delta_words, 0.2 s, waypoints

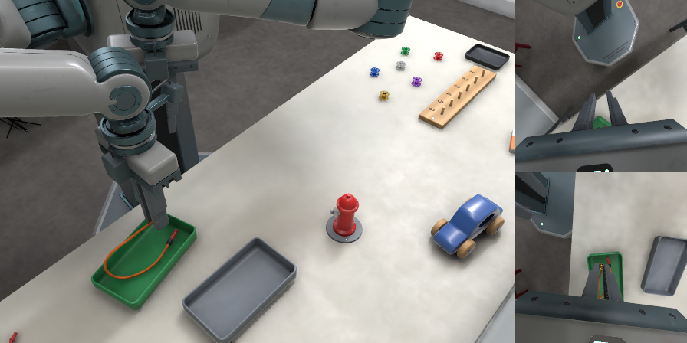R -183 597 480, 0 100 0, 72 0 -70, 11. L -188 538 636, -11 99 -2, 96 11 26, 27. Camera 1429, -3 72 69, 100 4 0

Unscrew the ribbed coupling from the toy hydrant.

R left 1 down 3 away 1 ccw 4 close 11 L right 0
